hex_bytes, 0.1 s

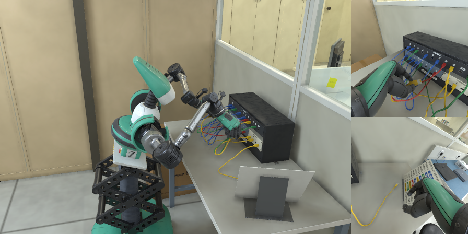R 275 727 1394, 11 98 17, 85 0 -53, 15, tips 15 26 125, 15 68 126, 6 44 74, -10 40 66, -21 39 60. L 228 798 1807, 61 78 -15, -27 2 -96, 2, tips 15 -34 124, 16 -57 126, 7 -45 63, -11 -42 56, -22 -42 51. Base. Camera 1776, 0 41 91, 100 0 0

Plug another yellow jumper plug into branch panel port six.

800800800800800800D8B8008008008008008008008008008008008008008008008C177A86C8CB7E6706FFF800800800800800800800800800800800800800800800800800800
